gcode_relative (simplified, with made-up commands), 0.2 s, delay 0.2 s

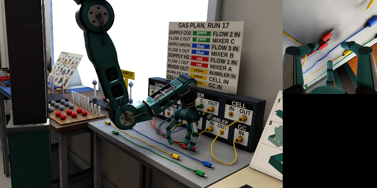R 430 25 31, -19 -18 -97, -72 -64 26, 70, tips 0 -43 151, 38 22 151, -38 22 151. Base. Camera -50 -882 456, 31 93 -22, 95 -31 3

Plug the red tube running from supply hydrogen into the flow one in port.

G91 G1 X-4.2 Y-16.1 Z1.5 A0.0 B0.0 C0.0 S69.8
